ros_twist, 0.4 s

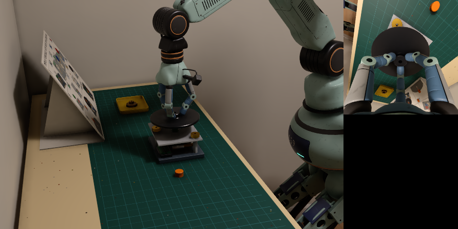R 509 154 119, -1 -1 -100, 100 0 -1, 25, tips 0 -21 146, 16 10 145, -19 11 146. Base. Camera 779 1306 621, -20 -90 -40, -97 23 -3

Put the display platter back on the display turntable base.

twist: {linear: {x: 0.000, y: -0.001, z: -0.024}, angular: {x: 0.00, y: 0.00, z: 0.00}}
gripper: {position: 0.011}
thumb: {thumb_x: 0.000, thumb_y: 0.000, thumb_z: 0.000}
index: {index_x: 0.003, index_y: -0.003, index_z: 0.000}
middle: {middle_x: 0.000, middle_y: 0.000, middle_z: 0.000}
cmd_vel: {linear: {x: 0.000, y: 0.000}, angular: {z: 0.000}}
